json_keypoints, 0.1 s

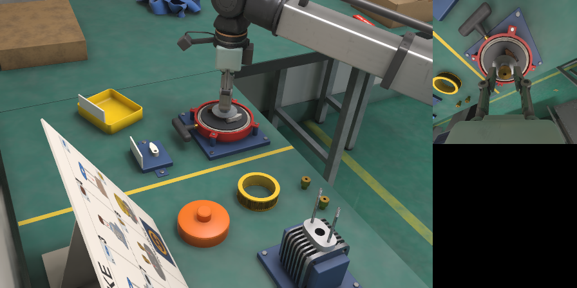R 709 475 91, 0 0 -100, 85 -53 0, 35. Base. Camera -44 912 643, 69 -39 -62, -45 -89 6
{"arm": {"points": [709.3, 475.6, 210.6, 685.7, 489.6, 90.6, 732.2, 460.9, 90.5]}, "base": [0.0, 0.0, 0.000]}

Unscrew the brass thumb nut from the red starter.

{"arm": {"points": [709.4, 475.5, 210.5, 688.6, 493.4, 90.5, 729.4, 457.1, 90.5]}, "base": [-0.1, 0.0, 0.000]}
